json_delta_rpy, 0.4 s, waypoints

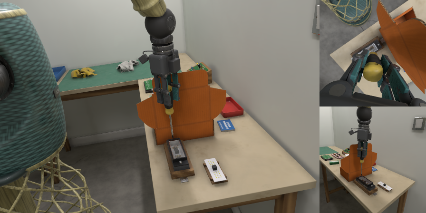R 557 -74 236, 0 5 -100, 77 63 3, 31. Camera 456 -809 549, 9 90 -42, 98 -15 -12

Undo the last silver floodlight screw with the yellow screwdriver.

{"arm": {"position": {"x": 0.4, "y": 19.0, "z": -0.6}, "rotation": {"roll": -1.0, "pitch": 2.0, "yaw": -44.9}, "grip": 0.19}}
